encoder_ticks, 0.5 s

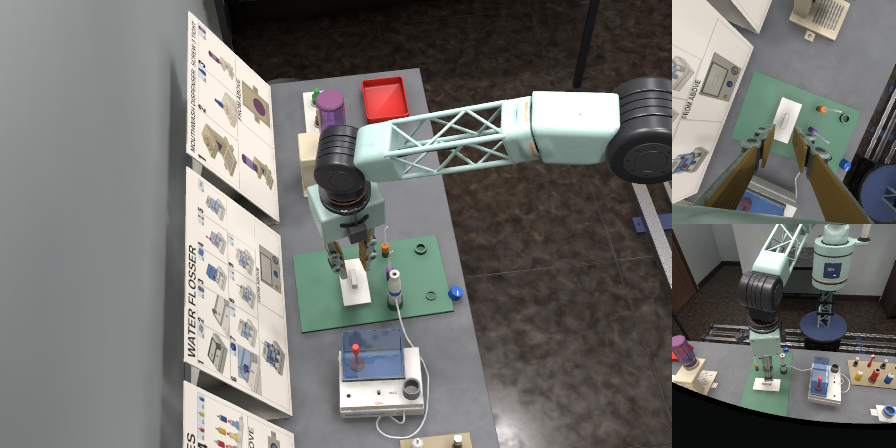R joints 14 75 34 -4 70 63, 1090 -288 114, -1 -7 -100, -97 -25 3, 37. Torso joints 216. Camera 1123 668 1546, 0 -59 -81, -99 9 -6
2208,2903,2440,2001,2847,2765,37,216

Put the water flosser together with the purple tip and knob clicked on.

2214,2922,2448,1984,2810,2909,37,216
